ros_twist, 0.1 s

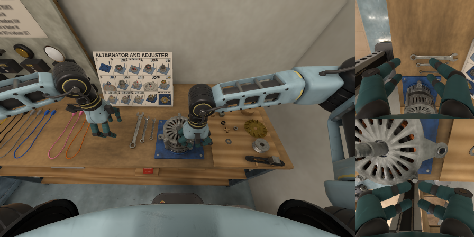R 328 -59 124, -9 0 -100, 1 -100 0, 11, tips 19 -13 109, 19 14 109, -19 13 108, -19 -13 109. L 379 260 164, 0 0 -100, 100 0 0, 55, tips 19 35 132, 19 -36 131, -19 -35 131, -19 35 131. Base. Head 0 54. Camera 126 1 577, 58 0 -81, 0 -100 0

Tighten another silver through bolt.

right_twist: {linear: {x: 0.134, y: 0.045, z: 0.108}, angular: {x: 0.00, y: 0.00, z: -1.54}}
right_gripper: {position: 0.011}
right_thumb: {thumb_x: 0.000, thumb_y: 0.000, thumb_z: 0.000}
right_index: {index_x: 0.000, index_y: 0.000, index_z: 0.000}
right_middle: {middle_x: 0.000, middle_y: 0.000, middle_z: 0.000}
right_ring: {ring_x: 0.000, ring_y: 0.000, ring_z: 0.000}
left_twist: {linear: {x: 0.000, y: 0.000, z: 0.000}, angular: {x: 0.00, y: 0.00, z: 0.00}}
left_gripper: {position: 0.055}
left_thumb: {thumb_x: 0.000, thumb_y: 0.000, thumb_z: 0.000}
left_index: {index_x: 0.000, index_y: 0.000, index_z: 0.000}
left_middle: {middle_x: 0.000, middle_y: 0.000, middle_z: 0.000}
left_ring: {ring_x: 0.000, ring_y: 0.000, ring_z: 0.000}
cmd_vel: {linear: {x: 0.000, y: 0.000}, angular: {z: 0.00}}
head: {pan: 0.00, tilt: 0.00}
